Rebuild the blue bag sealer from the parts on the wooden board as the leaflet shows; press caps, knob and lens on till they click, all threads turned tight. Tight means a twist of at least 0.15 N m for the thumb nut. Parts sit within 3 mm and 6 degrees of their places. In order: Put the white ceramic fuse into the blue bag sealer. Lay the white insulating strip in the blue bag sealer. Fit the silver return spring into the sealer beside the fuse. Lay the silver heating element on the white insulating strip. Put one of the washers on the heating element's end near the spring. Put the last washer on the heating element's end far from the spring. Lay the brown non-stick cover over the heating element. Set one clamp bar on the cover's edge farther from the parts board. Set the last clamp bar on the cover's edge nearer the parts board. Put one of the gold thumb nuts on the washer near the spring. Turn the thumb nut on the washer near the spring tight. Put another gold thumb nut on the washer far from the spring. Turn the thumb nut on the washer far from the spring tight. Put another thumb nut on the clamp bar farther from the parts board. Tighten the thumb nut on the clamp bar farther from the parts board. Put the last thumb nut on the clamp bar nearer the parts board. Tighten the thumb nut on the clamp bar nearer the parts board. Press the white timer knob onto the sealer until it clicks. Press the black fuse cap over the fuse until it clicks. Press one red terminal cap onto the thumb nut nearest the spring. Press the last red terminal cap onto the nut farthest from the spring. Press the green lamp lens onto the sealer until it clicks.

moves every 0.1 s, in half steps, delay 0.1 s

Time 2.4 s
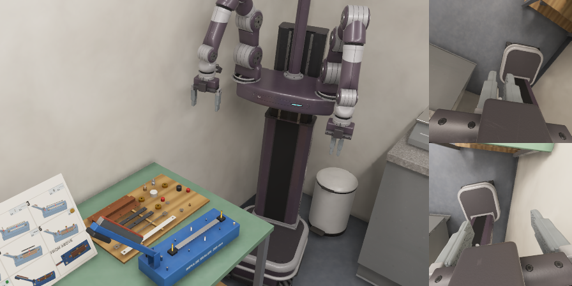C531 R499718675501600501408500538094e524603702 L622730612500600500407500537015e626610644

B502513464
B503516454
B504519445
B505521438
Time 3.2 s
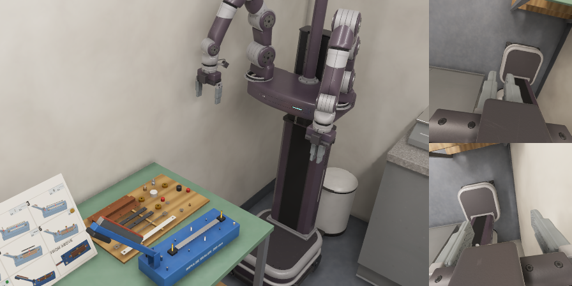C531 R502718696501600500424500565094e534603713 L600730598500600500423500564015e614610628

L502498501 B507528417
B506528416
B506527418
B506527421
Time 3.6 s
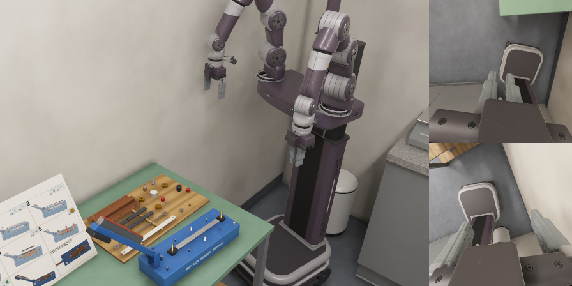C531 R509718711501600500442500582094e544603720 L580730592500600500441500581015e601610618

B506526425
B505523431
B505521437
B504519444
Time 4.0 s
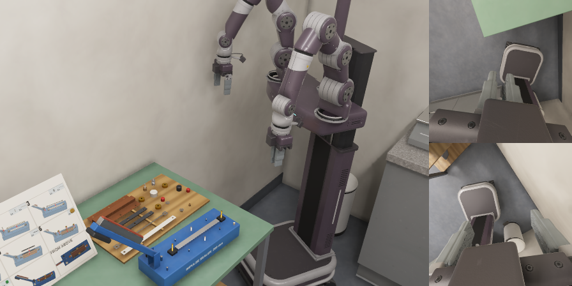C531 R519718723501600500463500593094e556603725 L560730591500600500462500592015e585610611

B503516453
B502512463
B502509473
B501506483
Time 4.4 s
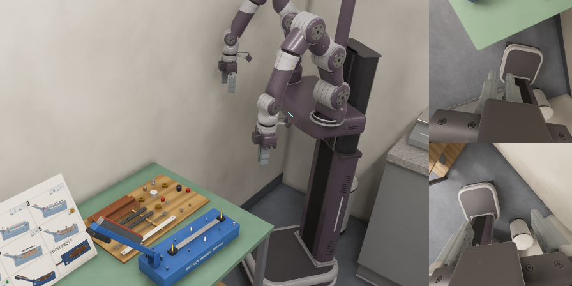C531 R524718728501600500473500596094e561603725 L551730592500600500472500596015e579610610

B500503492
B502502493
B505504486
B509507475
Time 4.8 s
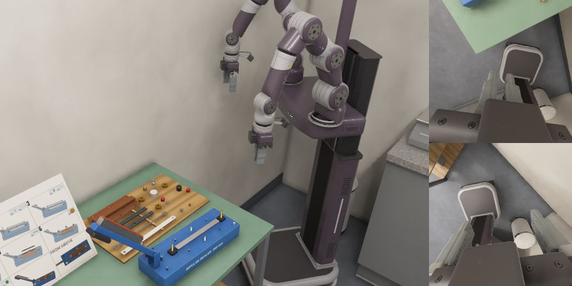C531 R525718730501600500476500597094e563603725 L548730593500600500475500597015e576610609

B513510464
B517513455
B520516445
B522518438
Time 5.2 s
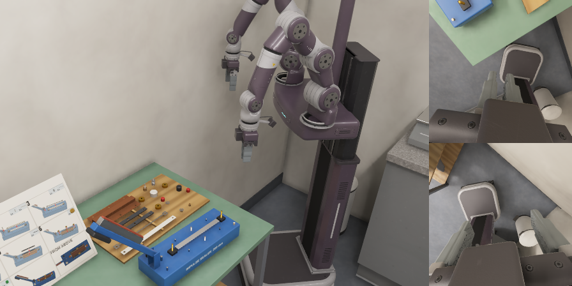C531 R527718734501600500489500599094e564603725 L531730596499600500488500599015e561610608

B524519432
B527520427
B529521422
B530522418
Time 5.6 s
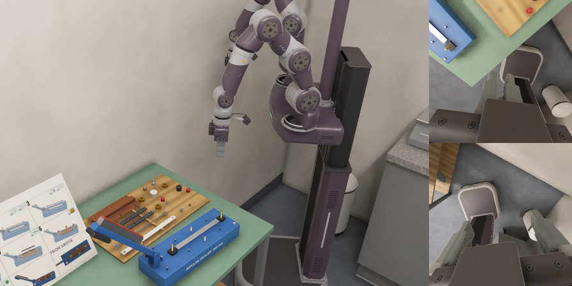C531 R531718740501600500507500600094e565603725 L510730603499600500506500600015e544610610

B530522416
B530522417
B530522419
B529521420
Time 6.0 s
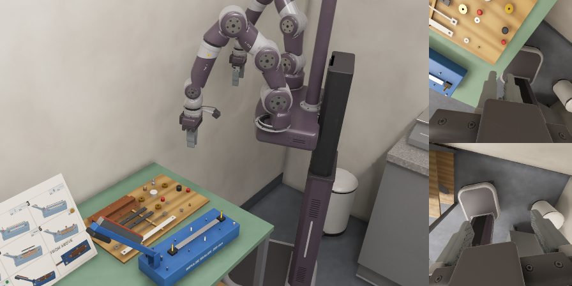C531 R537718747501600500531500595094e567603724 L484730619500600500530500595015e519610617

B527520425
B525519431
B523518436
B520515443
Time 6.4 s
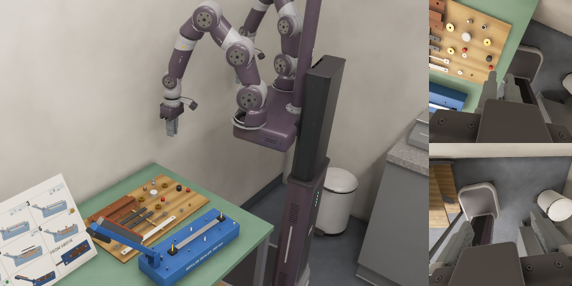C531 R544718752501600499551500586094e568603723 L464730638500600500550500587015e498610629

B517513453
B513511462
B510508472
B506505483
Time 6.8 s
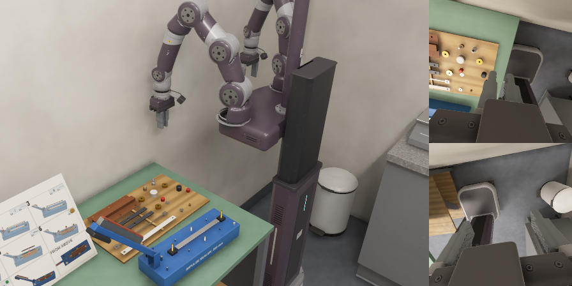C531 R549718754501600499562500578094e569602722 L454730653500600500561500579015e484610641

B503502493
hold
hold
hold
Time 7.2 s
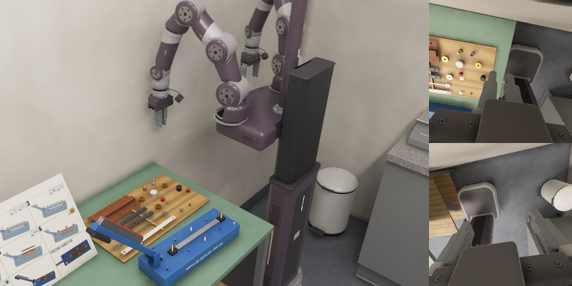C531 R549718754500600499563500577094e569602722 L454730654500600500562500578015e483610642

hold
hold
R501504498 L501504498
R502516499e500518500 L502516499e500518500
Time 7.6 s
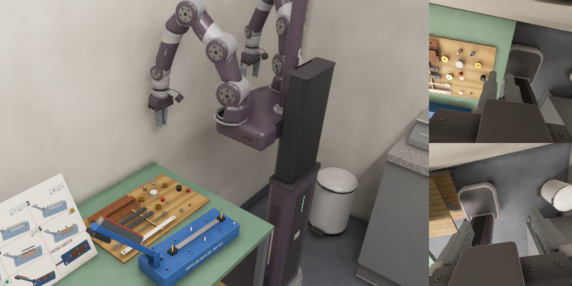C531 R549718755500600499563500577094e569603722 L454730654500600500562500578015e483610642

R502532499e501534498 L502532499e502534499
R502542499e501544498 L502542499e502544499
R502542499e500544500 L501542498e500544500
R502534499e503538497 L502534499e502536499
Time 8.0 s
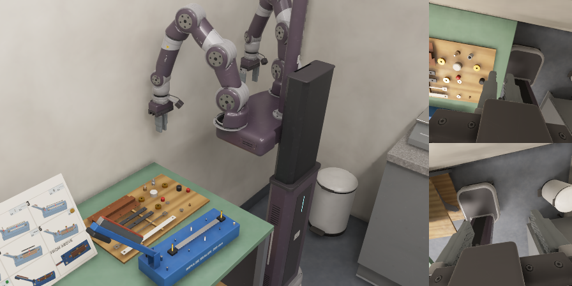C531 R549725754501600499563500577094e568608722 L454738654500600500562500578015e483616642

R501516498e503522497 L502516499e504520499
hold
hold
hold
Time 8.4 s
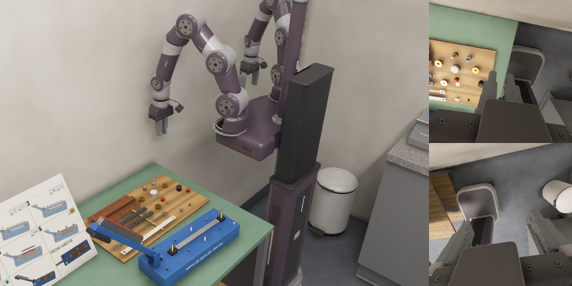C531 R549729754500600499563500577094e569614722 L454741654500600500562500578015e483621642

L500500500
L501500498
L497508487
L493522471500502500500
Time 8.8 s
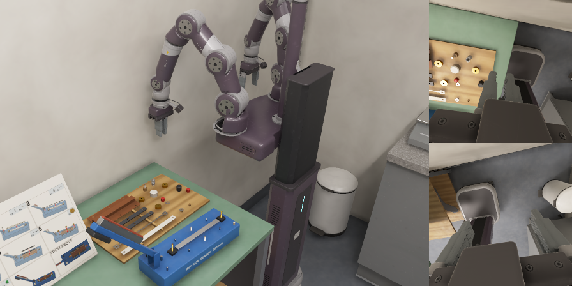C531 R549729754500600499563500577094e569613722 L453742653500600500562500578015e482622642

L483538454
L476550440500504500500
L475558429500504500500
L474560427499504502500
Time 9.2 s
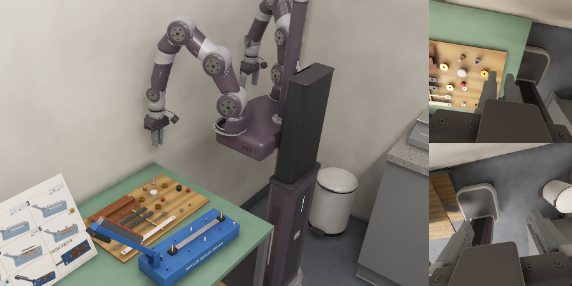C531 R549729754500600499563500577094e569613722 L450750644500600500564499577015e476626638

L476562426499504502500
L476560427499504502500
L476558427500504500500
L476554432498504501500
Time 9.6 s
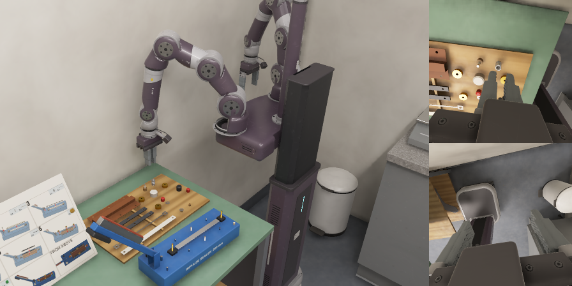C531 R549729754500600499563500577094e569613722 L444763629500600501566499575015e464637629

L481544445498504501500
L487532462
R504500501 L493514480
L500504492
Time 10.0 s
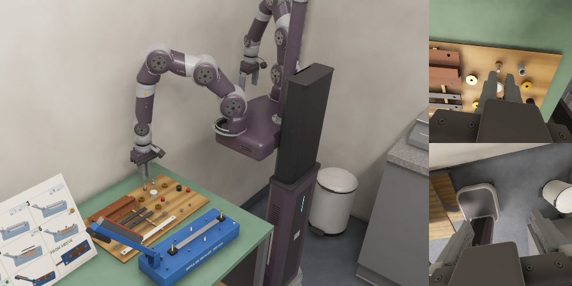C531 R549729754500600499563500577094e569613722 L440772619500600500568500574015e458646621

hold
hold
hold
hold
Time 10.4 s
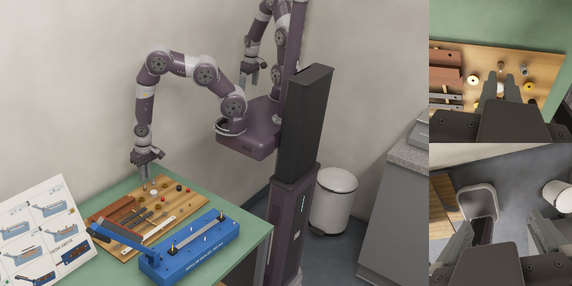C531 R549729754501600499563500577094e569614722 L440772618500600500568500574015e457647620

hold
L502496499
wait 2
L504498501
hold
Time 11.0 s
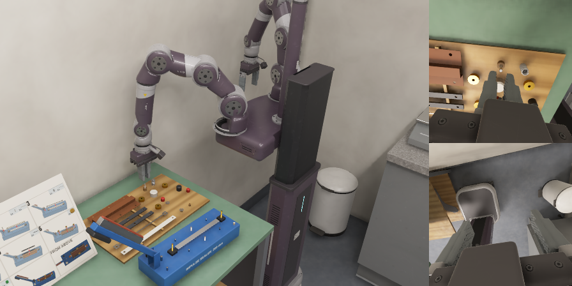C531 R549729754501600499563500577094e569614722 L440772618500600500568500574015e457646620

L502504501
L502518501
L502530501
L502536501
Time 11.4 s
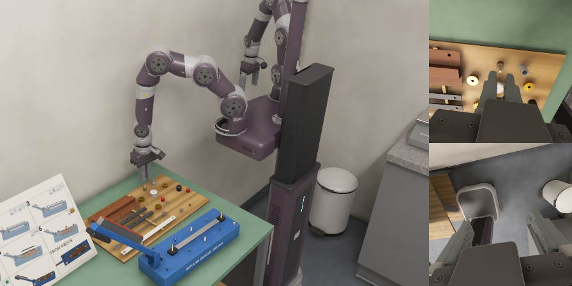C531 R549729754500600499563500577094e569614722 L441773618500600500568500574015e457648620

L502532501
L502524501
L502512501
L500504500
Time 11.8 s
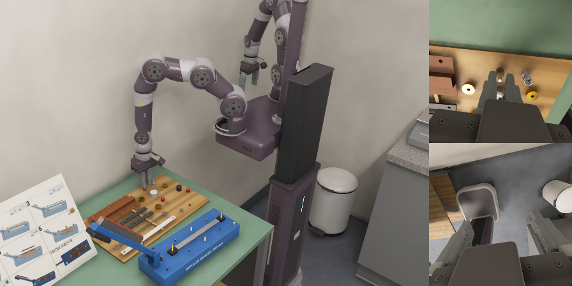C531 R549729754501600499563500577094e569613722 L441780618500600500568500574015e454654620

hold
hold
L502498499500500500495
hold
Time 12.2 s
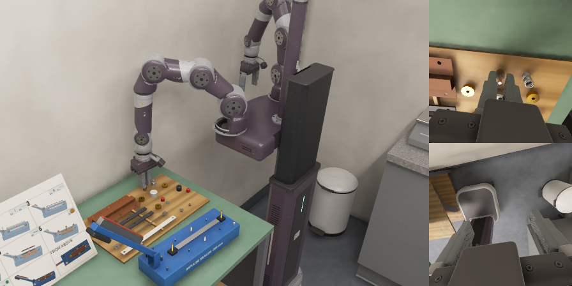C531 R549729754501600499563500577094e569614722 L440781619500600500568500574015e453655620

L502498501500500500497
hold
L502498501500500500497
hold
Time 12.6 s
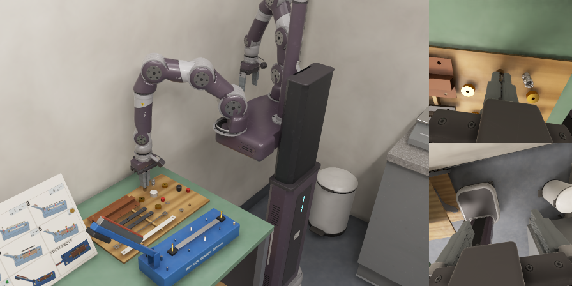C531 R549729754501600499563500577094e569614722 L440781619500600500568500574005e453655620

hold
L502498499502500501504
hold
hold
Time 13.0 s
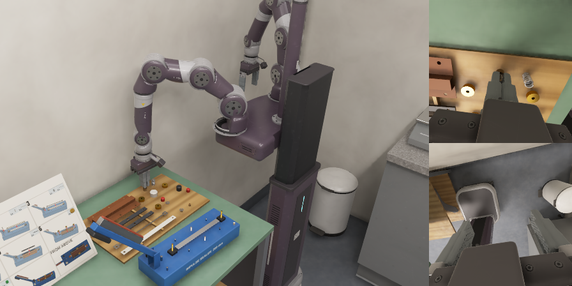C531 R549729754501600499563500577094e569614722 L440781618500600500568500574005e453655620

hold
hold
hold
L502480499
L503464495
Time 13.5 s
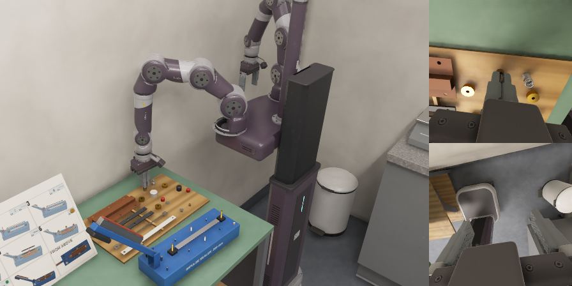C531 R549729754501600499563500577094e569614722 L440780618500600500568499574005e454654619

L508460471
L513468441
L516476415
L518482397
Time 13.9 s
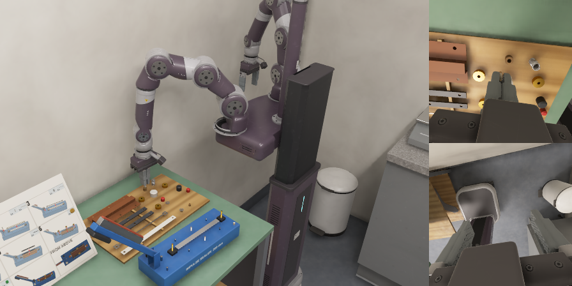C531 R549729755500600499563500577094e569614722 L442773610500600501568499574005e457649615

L521484390
L521482388
L523482388
L522484390
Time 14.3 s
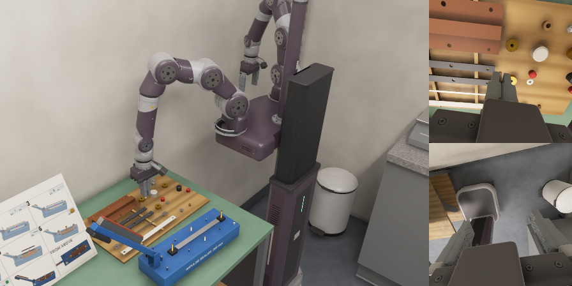C531 R549729754500600499563500577094e569614722 L446770588500600501568499574005e464646598

L521486388
L520484385
L521484388
L521484388
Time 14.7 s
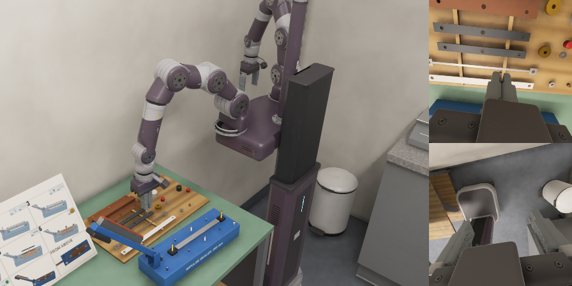C531 R549729754500600499563500577094e569614722 L450767564500600501568499574005e471646584

L521484388
L521484390
L521484388
L520486392
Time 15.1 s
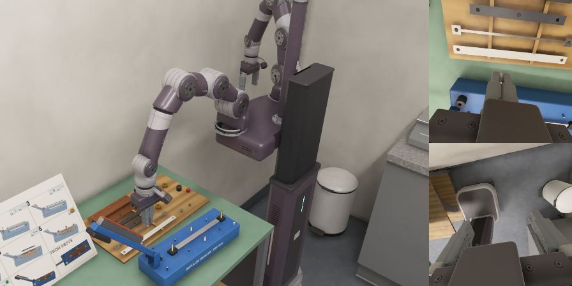C531 R549729754500600499563500577094e569614722 L454764541500600501568499574005e478649573

L518486397
L516486405
L515488425
L511492449
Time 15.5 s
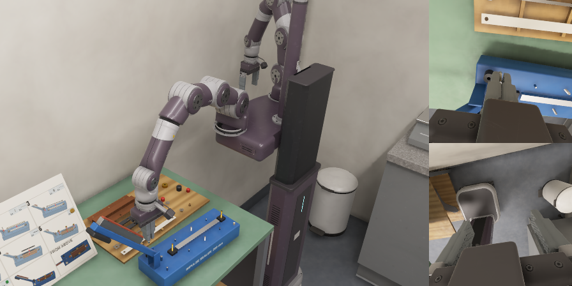C531 R549729754500600499563500577094e569614722 L458761520500600501568499573005e484655564

L505494472
hold
hold
hold
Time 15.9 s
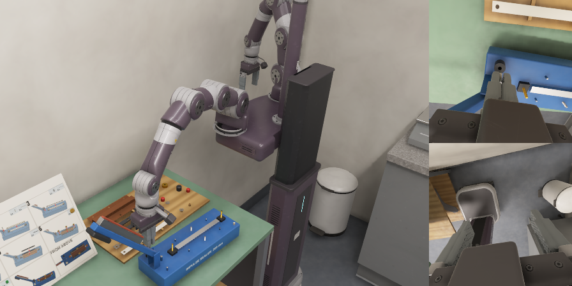C531 R549729754500600500563500577094e569614722 L459761515500600500568500574005e485658561

hold
hold
L499500504
hold
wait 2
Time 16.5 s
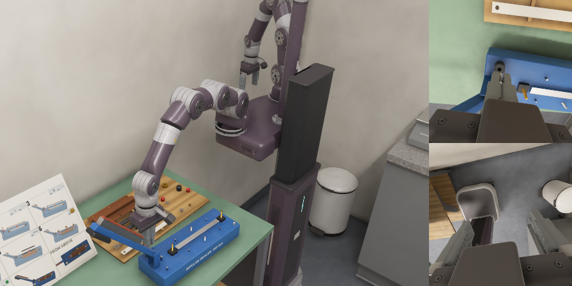C531 R549729754500600500563500577094e569614722 L458761516500600500568500574005e485659562

L502502501
L502508501
L500510500499498502500
L499510502
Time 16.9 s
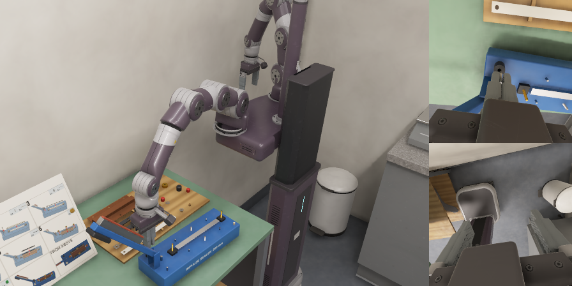C531 R549729754500600500563500577094e569614722 L458762516500600500568500574005e485659561

L499508502
L501506502
L500504500
L501504502
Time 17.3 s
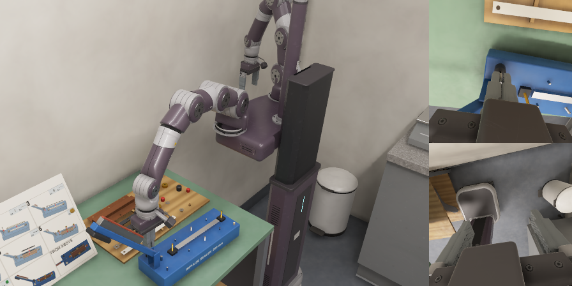C531 R549729754500600500563500577094e569614722 L458764516499600500567500574005e485661561

L501502502
hold
hold
L501512502
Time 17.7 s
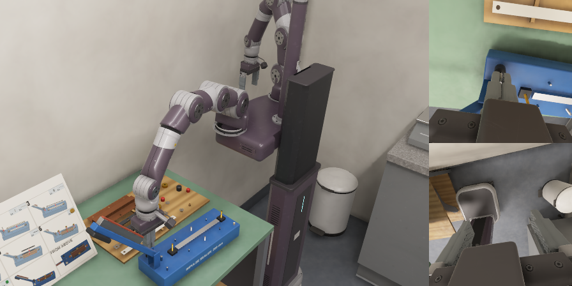C531 R549729754500600500563500577094e569614722 L458765516499600500567500574005e485661561

L501522502
L499518502
hold
hold
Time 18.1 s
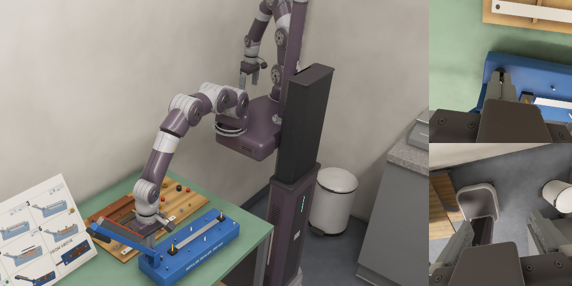C531 R549729754500600500563500577094e569614722 L458768516499600500567500574005e484664560

hold
L502498501500500500510
L502498501500500500508
hold
hold
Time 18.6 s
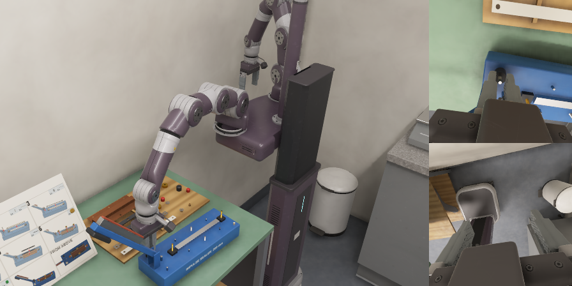C531 R549729754500600500563500577094e569614722 L458768515499600500567500574013e484664560

L501484502
L501462502
L502452509498494499500
L505460520500484500500
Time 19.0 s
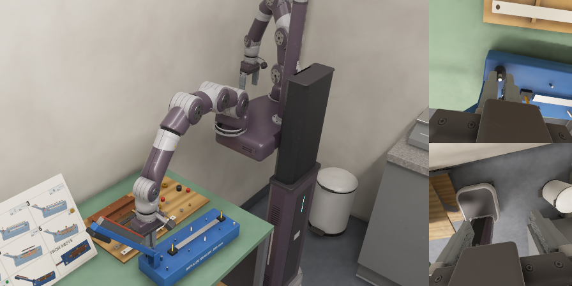C531 R549729754500600500563500577094e569614722 L458765516499600500567500574013e485661561

L506478531500474500500
L506496539501466498500
L507508543501462498513
L507512545500460500500
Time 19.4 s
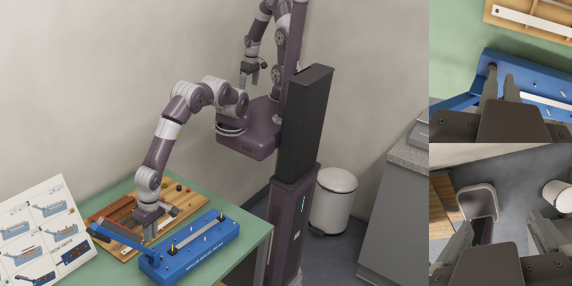C531 R549729754500600500563500577094e569614722 L459760521500600499554501584013e485654564

L507512545500460500500
L509512546500460500500
L509512546500460500500
L509512546502460501500
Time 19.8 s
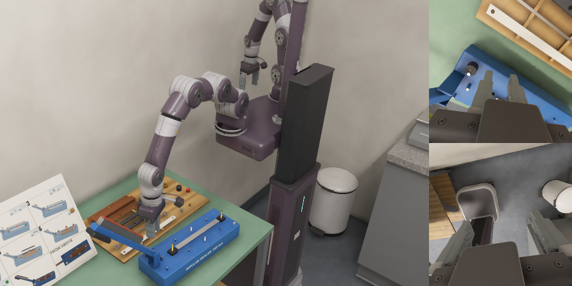C531 R549729754500600500563500577094e569614722 L460763530500600499527501596026e484651567

L508512548502460501500
L509512546500462500500
L509512546500462500500
L509512546500460500500
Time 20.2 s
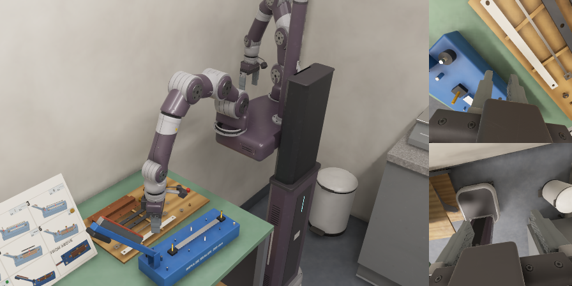C531 R549729754500600500563500577094e569614722 L462767541500600500495500600026e483649571

L509512546500460500500
L509512546500460500500
L509512546500460500500
Re501500498 L509512546502460501500e486498505
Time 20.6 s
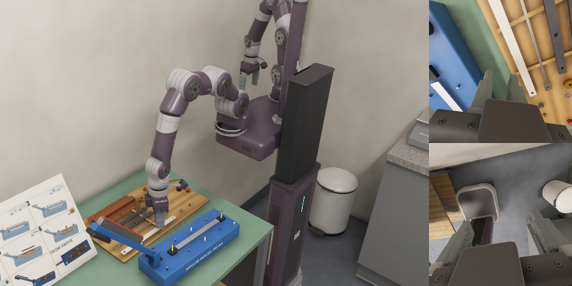C531 R549729754500600500563500577094e569613722 L463769549500600499469501595026e482648573

L507512545502460501500
L509514544500460500500
L509514546500460500500
L509512546500462500500
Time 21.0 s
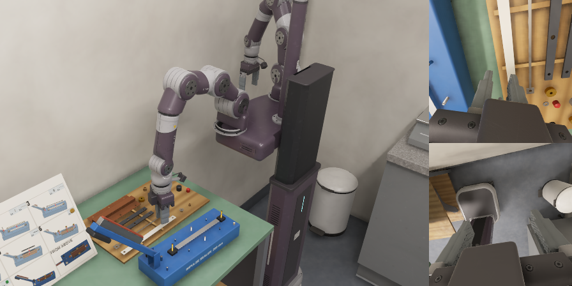C531 R549729754500600500563500577094e569614722 L465772558500600500443500582026e479648574

L508510539500466500500
L506508533500472500500
L505504522500480500500
hold
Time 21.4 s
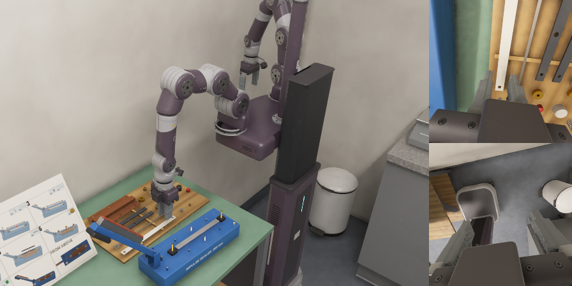C531 R549729754500600500563500577094e569614722 L466775566500600500424500565026e476649577

hold
hold
hold
L497514495
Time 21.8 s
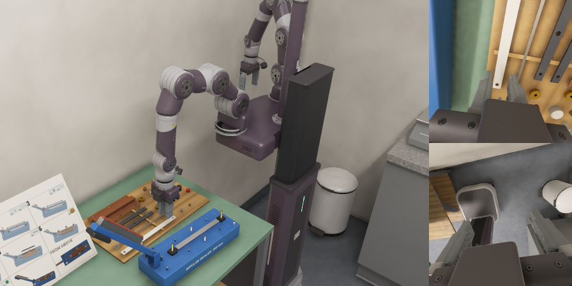C531 R549729754500600500563500577094e569614722 L466775567500600500422500562026e476649578

L496530493
L497536495500498500500
L497534497
L500526500499500502500
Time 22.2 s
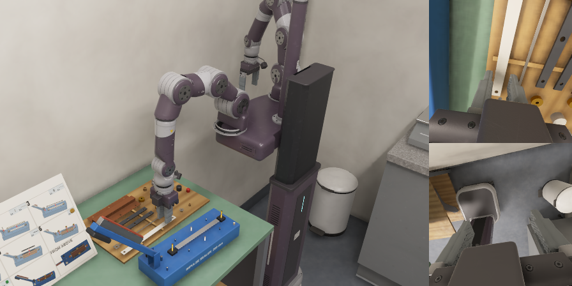C531 R549729754500600499563500577094e569614722 L466780566500600500421500562026e474654576

L502518501
L502508501
hold
hold
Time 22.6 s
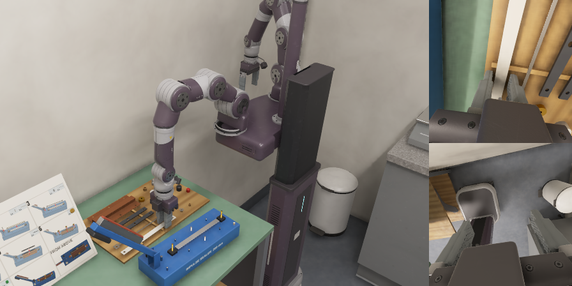C531 R549729754500600500563500577094e569614722 L465785566500600500421500562026e473659574

L502498501500500500497
hold
L500498500500500500497
hold
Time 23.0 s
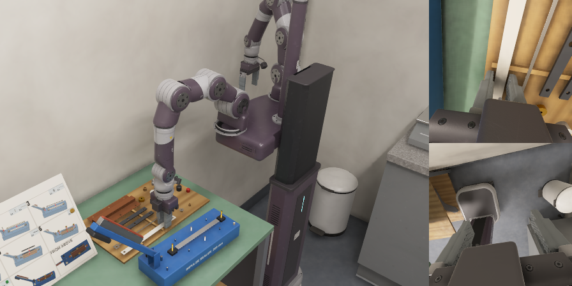C531 R549729754500600500563500577094e569614722 L466785566500600500421500562023e473659574

L501498502500500500497
hold
L502498501500500500497
hold
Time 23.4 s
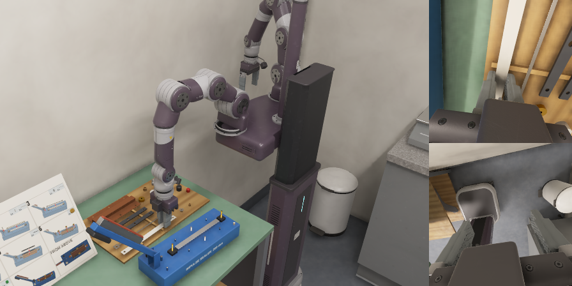C531 R549729754500600500563500577094e569614722 L465785566500600500421500562017e473659574

hold
hold
L506478500
L517460498
L545448493500504500500
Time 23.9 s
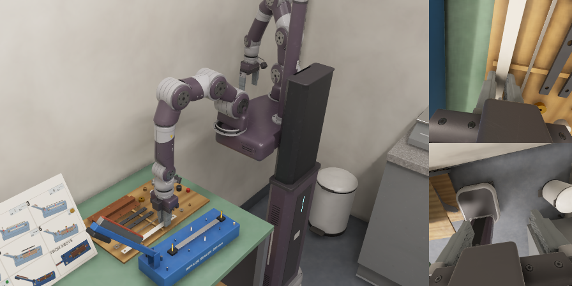C531 R549729754501600500563500577094e569614722 L466782565500600500421500562017e474657574

L571448488500508500500
L589448484500508500500
L596448482502508501500e582452486
L599450478502506501500e589454490
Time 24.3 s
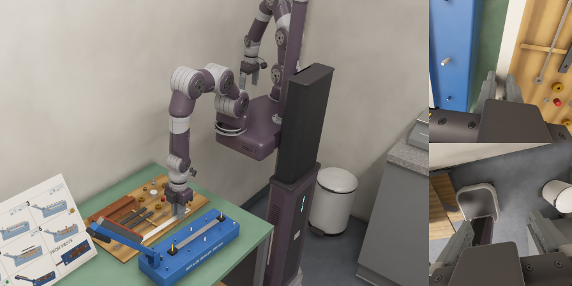C531 R549729754501600500563500577094e569614722 L481772563500600499424500566017e485647572

L599452478502504501500e590458495
L594456479500504500500e587462498
L586466479e577472499
L567484480
